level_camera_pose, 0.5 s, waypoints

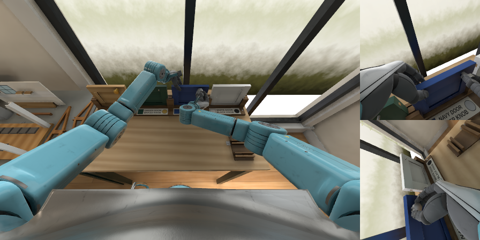R 116 467 501, -1 0 100, 75 66 1, 17, tips 15 32 124, 24 64 125, 7 64 125. L -3 459 534, 42 91 0, 1 0 -100, 13, tips 15 -32 124, 25 -60 125, 6 -60 126. Base. Head 0 56. Camera 631, 0 83 56, 100 0 0
R529617375499500600575566501017t500500500i500500500m500500500 L499615384542591500501500400013t500500500i500500500m500500500 B500500500 E500500

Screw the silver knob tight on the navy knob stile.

R529617375499500600527596501002t505538481i497480492m498481491 L499615384542591500501500400000t502473490i496515494m499512495
